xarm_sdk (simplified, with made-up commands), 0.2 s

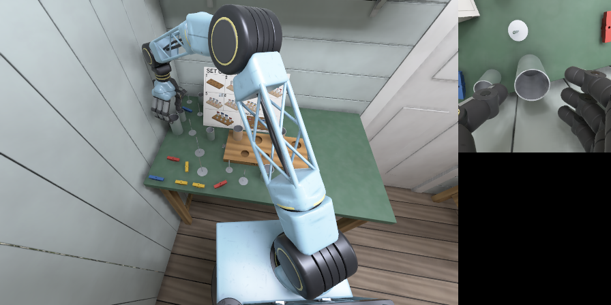R 714 448 116, -7 5 -100, -87 50 8, 71, tips 0 -48 176, 30 47 178, 0 46 178, -30 46 178. Base. Camera 12 200 745, 58 -3 -82, -5 -100 0
arm.set_servo_cartesian([713.7, 448.1, 115.7, 175.4, 0.3, -119.8])
arm.set_gripper_position(397)
arm.move_thumb(0.0, -48.3, 175.6)
arm.move_index(30.3, 46.7, 177.8)
arm.move_middle(0.0, 46.2, 177.9)
arm.move_ring(-30.3, 46.0, 178.3)
base.move(0.0, 0.0, 0.0)

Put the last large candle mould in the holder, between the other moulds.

arm.set_servo_cartesian([714.8, 448.3, 107.4, 175.4, 0.5, -119.9])
arm.set_gripper_position(387)
arm.move_thumb(0.0, -46.3, 175.6)
arm.move_index(30.3, 44.7, 177.8)
arm.move_middle(0.0, 44.2, 177.9)
arm.move_ring(-30.3, 43.9, 178.3)
base.move(0.1, 0.0, 0.0)
